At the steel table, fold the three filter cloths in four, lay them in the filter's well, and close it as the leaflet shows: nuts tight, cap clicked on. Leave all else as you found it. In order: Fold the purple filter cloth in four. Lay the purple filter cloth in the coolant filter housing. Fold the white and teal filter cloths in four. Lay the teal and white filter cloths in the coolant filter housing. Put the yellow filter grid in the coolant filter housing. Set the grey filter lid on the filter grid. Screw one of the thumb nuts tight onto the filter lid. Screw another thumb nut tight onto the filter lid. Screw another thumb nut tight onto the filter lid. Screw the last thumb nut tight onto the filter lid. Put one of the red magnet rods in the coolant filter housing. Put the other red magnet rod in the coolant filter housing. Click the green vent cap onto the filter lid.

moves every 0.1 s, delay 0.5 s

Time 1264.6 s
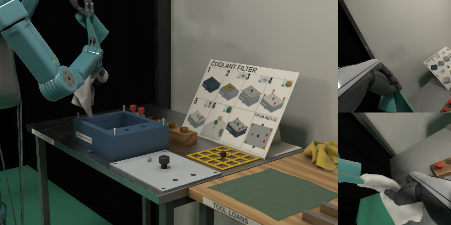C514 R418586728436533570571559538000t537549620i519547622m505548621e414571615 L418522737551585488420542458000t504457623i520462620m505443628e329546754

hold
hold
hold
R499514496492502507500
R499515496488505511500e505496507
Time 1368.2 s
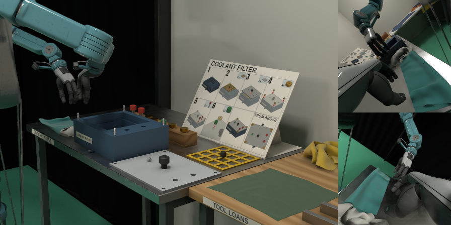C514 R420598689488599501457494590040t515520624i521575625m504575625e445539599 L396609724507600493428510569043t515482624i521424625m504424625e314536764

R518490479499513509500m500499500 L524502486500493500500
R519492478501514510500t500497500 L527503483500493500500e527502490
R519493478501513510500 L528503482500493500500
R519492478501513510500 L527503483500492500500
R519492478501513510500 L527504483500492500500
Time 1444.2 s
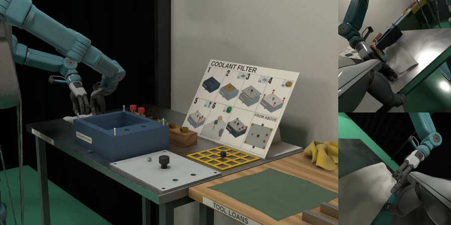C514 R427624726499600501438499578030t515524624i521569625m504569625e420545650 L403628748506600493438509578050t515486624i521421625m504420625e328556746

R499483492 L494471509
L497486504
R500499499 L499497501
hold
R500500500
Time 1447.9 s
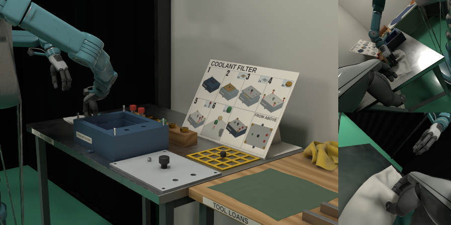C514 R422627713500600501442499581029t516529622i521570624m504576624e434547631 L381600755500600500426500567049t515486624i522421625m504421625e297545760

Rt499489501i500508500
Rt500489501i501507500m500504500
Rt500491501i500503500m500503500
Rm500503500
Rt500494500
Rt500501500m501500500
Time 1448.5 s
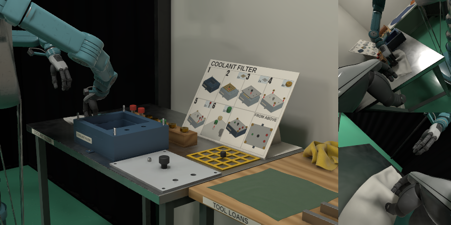C514 R422627713499600501442498582036t515523624i521573625m504575625e434547631 L381600755500600500426500567049t515486624i522421625m504421625e297545760

Rt501511499i500495500m500497500
Rt502520497i500489499m500493499
Rt502528494i500484497m500491498
Rt502524494i500485497m500490498
Rt501513497m500493499
Rt500502500i500496500m500496500
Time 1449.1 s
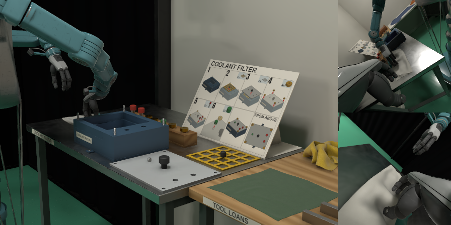C514 R422627713500600501442499582049t515515624i521578625m504579625e434547631 L381600755500600500426500567049t515486624i522421625m504421625e297545760

Rt500498501i500499500m500498501
Rt500495502i500501501m500500501
Rt499488504i500504502m500501502
Rt499488503m500500501
Rt499493502i500501501m500499501
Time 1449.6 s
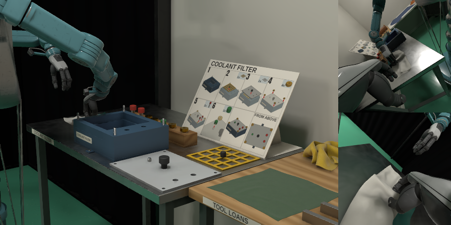C514 R422627713499600501442499582012t516539620i521564623m504569623e434547631 L381600755500600500426500567049t515486624i522421625m504421625e297545760

Rt500501500i500499500m500499500
Rt501508498i500495498m500498499
Rt501514497i500492498m500497499
Rt501514496i500491497m500496498
Rt502518493i500489496m500494498
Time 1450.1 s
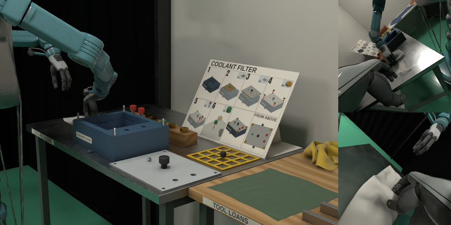C514 R422627713499600502442498582018t516533623i521565625m504567625e434547631 L381600755500600500426500567049t515486624i522421625m504421625e297545760

Rt502517493i499488496m500494498
hold
Rt503515494m500496499
Rt503516494i500488496m500495499
hold
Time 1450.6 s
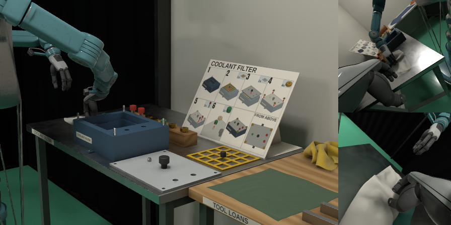C514 R422627713499600501442498582009t515539622i521561624m504564624e434547631 L381600755500600500426500567049t515486624i522421625m504421625e297545760

Ri500487496m500494499
Rt504517493
Ri499487495
Rt504518493i498486495m501493498
hold
Rt504518492
Rt504519492i500485494m500493497
Ri500485494
hold
Rm500492497
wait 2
R500501500
R500500500
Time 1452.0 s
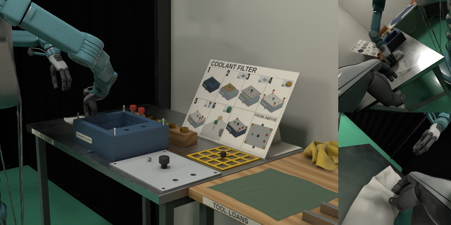C514 R422627713499600502442498582003t514542622i522559625m504561625e434547631 L381600755500600500426500567049t515486624i522421625m504421625e297545760

hold
R500499500
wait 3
R500500500
R500497500
R500494500
R500491499
R499488499
R499487499
R499487499
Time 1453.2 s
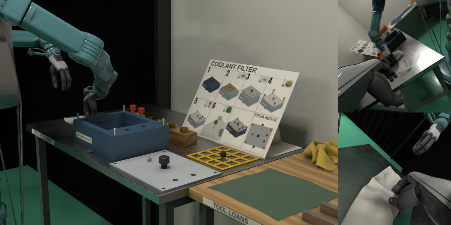C514 R422626713499600501442498582003t514542622i521559625m504561625e434546631 L381600755500600500426500567049t515486624i522421625m504421625e297545760

R500487499
R499487500
R499492500
hold
hold
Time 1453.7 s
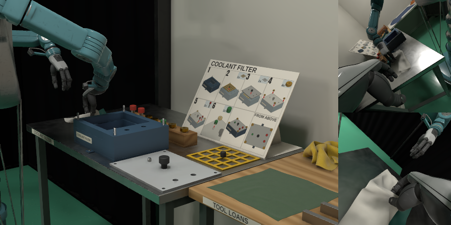C514 R421621712499600501442499582003t514542622i521559625m504561625e437544629 L381600755500600500426500567049t515486624i522421625m504421625e297545760

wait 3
R499492500
R498484499e508487497
R499480498
R498480498
R498480499
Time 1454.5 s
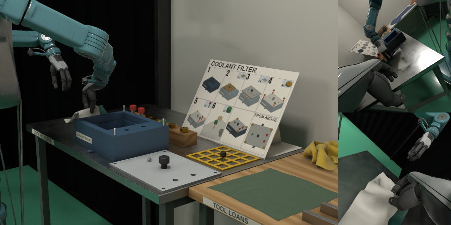C514 R421616712499600501442498582003t514542622i521559625m504561625e439541628 L381600755500600500426500567049t515486624i522421625m504421625e297545760

R498481498
R498482497
R498484496
R498484495500499501500
R498484495
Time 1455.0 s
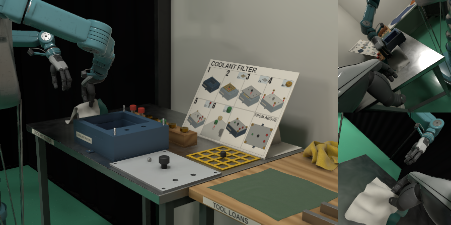C514 R420609712500600502442498582003t514542622i521559625m504561625e442536627 L381600755500600500426500567049t515486624i522421625m504421625e297545760

R498485495500499500500
R498485494
R499487489500499500500e506489490
R500489484500498500500
R501490482 L500500500
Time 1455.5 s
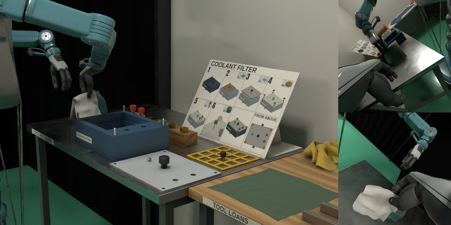C514 R419599710499600502442498581003t514542622i521559625m504561625e445531624 L381600755500600500426500567049t515486624i522421625m504421625e297545760

R501491481499498501500
R501490481
R501491481500498500500
R503494482
R506497483
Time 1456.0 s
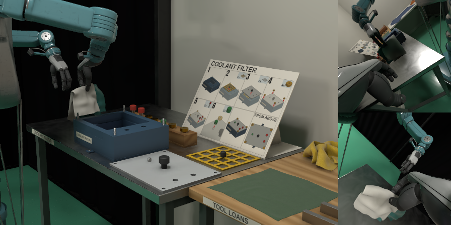C514 R419592705499600502440498580003t514542622i521559625m504561625e448526619 L381600755500600500426500567049t515486624i522421625m504421625e297545760

R507499483
R506499484
R504499490
hold
hold
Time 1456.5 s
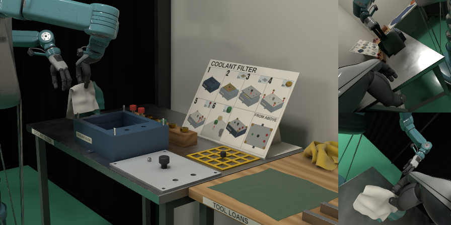C514 R420588695499600502438498578003t514542622i521559625m504561625e451523609 L381600755500600500426500567049t515486624i522421625m504421625e297545760

hold
hold
hold
hold
hold
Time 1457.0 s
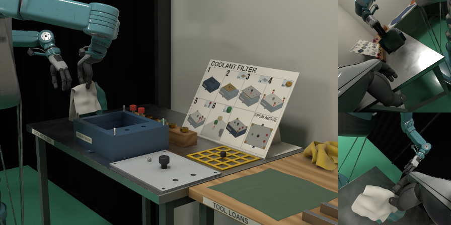C514 R422587689499600502438498578003t514542622i521559625m504561625e451522602 L381600755500600500426500567049t515486624i522421625m504421625e297545760

hold
hold
hold
R505501493500504500500
R511502486501507500500e500496481
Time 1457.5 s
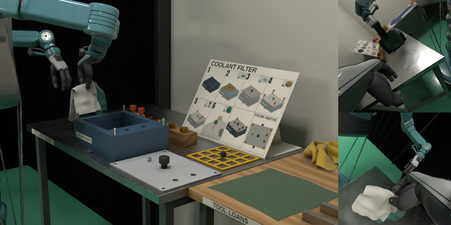C514 R422587689499600502438498578003t514542622i521559625m504561625e451522603 L381600755500600500426500567049t515486624i522421625m504421625e297545760

R513502482501509501500e500494477
R513501483501509501500e499496477
R513502483500509500500
R513501483500508500500
R514503482501505501500
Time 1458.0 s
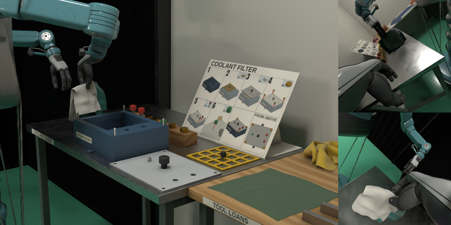C514 R423587688499600502440498580003t514542622i521559625m504561625e451522601 L381600755500600500426500567049t515486624i522421625m504421625e297545760

R514504481502502501500
R515505481502501501500
R514505482502501501500
R514505482502501501500
R514506481502501501500
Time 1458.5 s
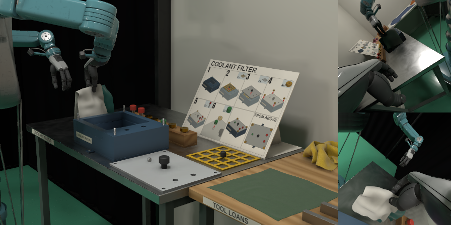C514 R430588680499600503452497588003t514542622i521558625m504561625e450520589 L381600755500600500426500567049t515486624i522421625m504421625e297545760

R514507482503500501500
R513509484503500501500
R512510484503500502500
R513510484503500502500
R513510484504500502500
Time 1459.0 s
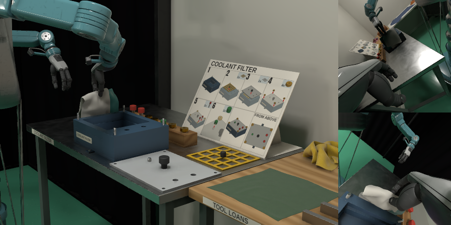C514 R437590670497600506456493589003t513542622i521558625m504561625e448521578 L381600755500600500426500567049t515486624i522421625m504421625e297545760

R512510484504500501500
R511510485503500501500
R510511487502500501500
R510511488502500501500
R509511487502500501500e498502498
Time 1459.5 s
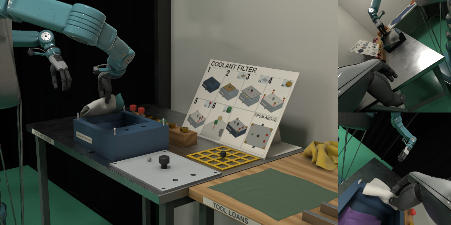C514 R444595661494599512456487589003t513542622i521558625m504561625e444523571 L381600755500600500426500567049t515486624i522421625m504421625e297545760

R509511487502500501500
R510511488
R509512488501500501500
R509511488501500501500
R509511488
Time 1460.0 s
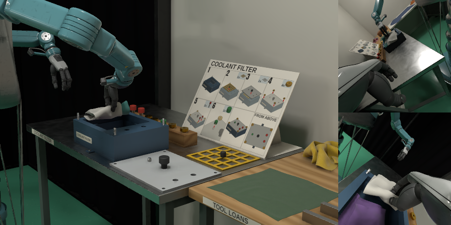C514 R451601653492598518457480588003t513542622i521558625m504561625e442526567 L381600755500600500426500567049t515486624i522421625m504421625e297545760

R509510489501500500500
R505507493
hold
hold
hold
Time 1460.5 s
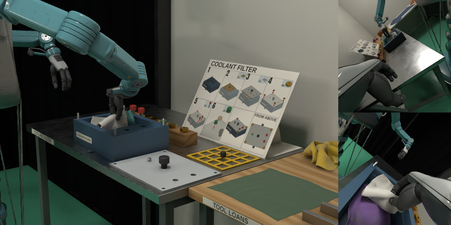C514 R456607646490597521457477587003t513542622i522558625m504561625e441529567 L381600755500600500426500567049t515486624i522421625m504421625e297545760

hold
hold
R502503498501502500500
R504507495501503501500
R504509493501504501500
R503509494501503500500
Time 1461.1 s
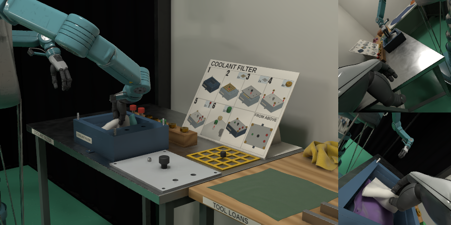C514 R458609643490597522457476587003t513542622i521558625m504561625e440530567 L381600755500600500426500567049t515486624i522421625m504421625e297545760

R503509495501503500500
R502508497501503501500
R502508498501503500500
R502508498501502500500
hold
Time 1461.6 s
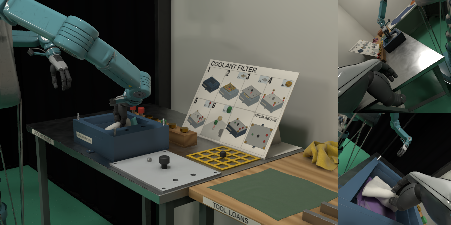C514 R459612641490597523461474588003t513542622i522558625m504561625e440531567 L381600755500600500426500567049t515486624i522421625m504421625e297545760

hold
R500500500
hold
hold
hold
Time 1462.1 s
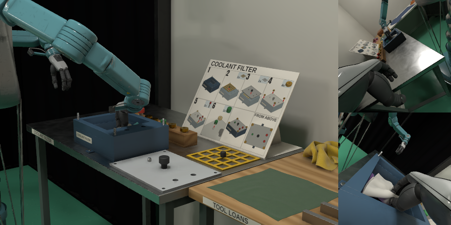C514 R460617640490596525465473590003t513542622i522558625m504561625e438534567 L381600755500600500426500567049t515486624i522421625m504421625e297545760

Rt504516494i499487495m500493497
Rt504515494i499488495
Rt504509497i499491497m500495498
R500499500t503498500i499498499m500498499
Rt502490502i500504501m500502500
Rt502489502i500505501
Rt501489502i500506501m500503501
Rt500490501i500503500
Rt500491501i500501500
Rt500491501i500501500m500501500
R502501496t500490500i500502500m500503500
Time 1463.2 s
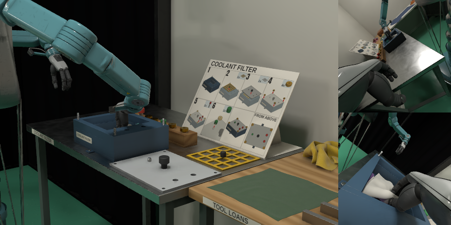C514 R460616640490596526465473590006t514539623i521559625m504561625e438534567 L381600755500600500426500567049t515486624i522421625m504421625e297545760

Rt500490500
Rt499490500
Rt499489500i500502500m500502500
Rt498487500i500504500m500503500
Rt498487500i500503500
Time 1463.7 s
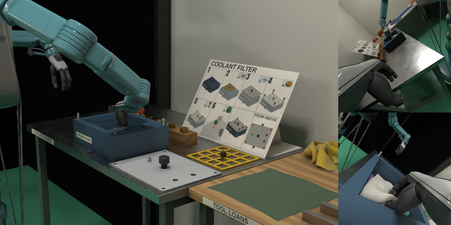C514 R460616641490596525465473590019t516530624i521564625m504564626e439534567 L381600755500600500426500567049t515486624i522421625m504421625e297545760

Rt498486501
R504501493t498486500i500502500m500502499
R504498492t498486500
R505496491t498486500i500502500m500502500
R505494491t498486500
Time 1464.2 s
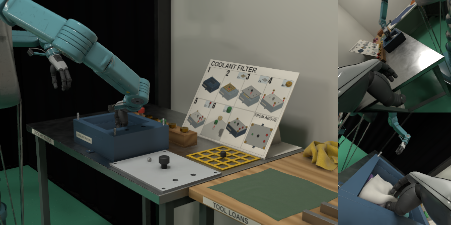C514 R460616641490596525465473590025t516527624i521567625m504567626e439534567 L381600755500600500426500567049t515486624i522421625m504421625e297545760

R506492491
R505487492498500499500t497487500
R505481492495500498500
R504477493494500498500t496488500
R501476496494500498500t497493501
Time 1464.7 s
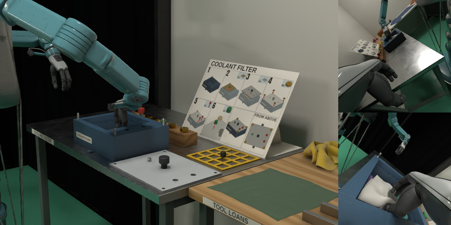C514 R459614641490596525465473590032t516523624i521571625m504570625e439533566 L381600755500600500426500567049t515486624i522421625m504421625e297545760

R499475500492500497500t498498501
R497474503490500497500t501508501
R496474504489500497500t502511500
R497475503490500496500
R498484502494500497500t501505499
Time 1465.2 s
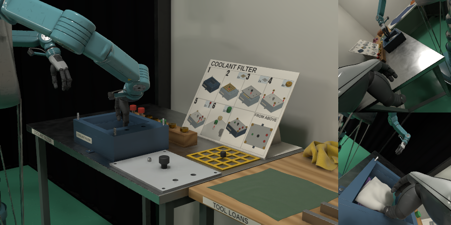C514 R461606638493598519465479591042t515515624i521571625m504571625e439527562 L381600755500600500426500567049t515486624i522421625m504421625e297545760

hold
hold
hold
R494504505501499501500i500499500m500499500
R487507509503498502500t501505499i500496499m500498499
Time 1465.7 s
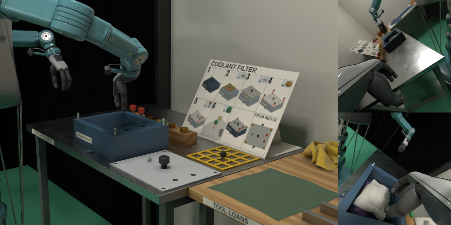C514 R460593639500600502464498593036t514520625i521571625m504571625e439519559 L381600755500600500426500567049t515486624i522421625m504421625e297545760

R484509511504498502500t500501500i500498500m500498500
R485509511505498502500t500504500i500495500m500495500
R484509511505498502500t500502501
R484509511505499502500t500503500i500496500m500495500
R484509511504499502500t500503500i500497500
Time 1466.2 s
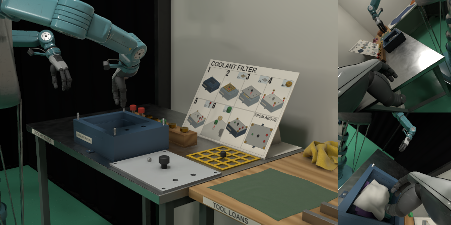C514 R459592640500600501464499593034t515522624i521571625m504571625e439518560 L381600755500600500426500567049t515486624i522421625m504421625e297545760

R486509511504498502500t500504500i500496500m500496500
R488515508503498501500
R492520506502498500500t500504500i500496500m500496500
R493523504502499500500t500504500
R493523504502499501500t500504500i500496500m500496500
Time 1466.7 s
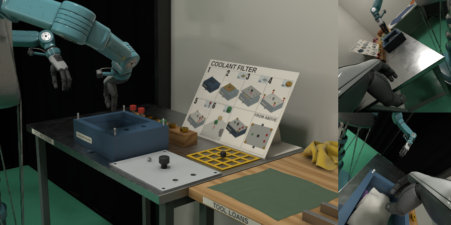C514 R450597646496600509461490591025t515526624i521565625m504566625e439522561 L381600755500600500426500567049t515486624i522421625m504421625e297545760

R493524504501498501500t500504500e502512510
R493523504501498501500t500504500
R496519503501499500500t500506499i500496499m500498499
R498515501t500501500i500499500m500499500
R500513500t500503499i500498499m500498499
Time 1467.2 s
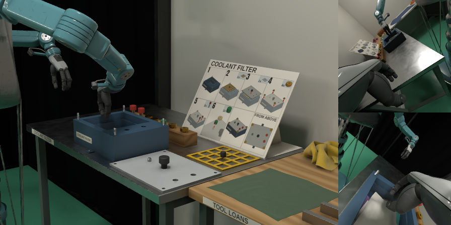C514 R444605650494599514458485589014t515531624i521560625m504560625e440527564 L381600755500600500426500567049t515486624i522421625m504421625e297545760

R500513500t500499501i500502501m500500501
R500510500m500501500
R500506500
R501504500
R501504499
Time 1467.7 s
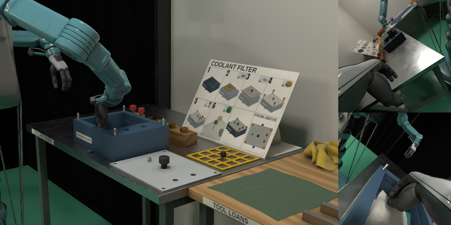C514 R442616652492598516456483588004t515537624i521556625m504557625e440534568 L381600755500600500426500567049t515486624i522421625m504421625e297545760

R502503497
R503501495
R504501494
R504501494
R504500494
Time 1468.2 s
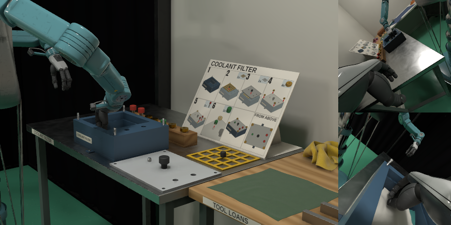C514 R442621652492598516456482588006t515536625i521558626m504557625e439537570 L381600755500600500426500567049t515486624i522421625m504421625e297545760

R504500494
R504500494t499498499
R504500495
R503497496
R502494498
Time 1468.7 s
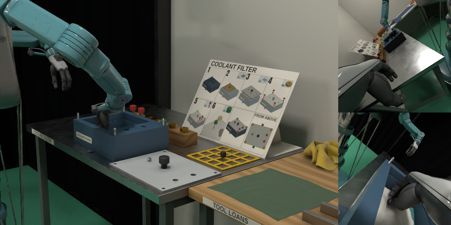C514 R443622650492598516456483588006t515537625i521558626m504558625e439537569 L381600755500600500426500567049t515486624i522421625m504421625e297545760

R502492499t500498500i500498499
R502491498t500501500i500496499
R505485497499501499500t500501500i500498499
R509479495497501499500t500499501i500502500m500501500
R511476494496501499500i500505500m500502500
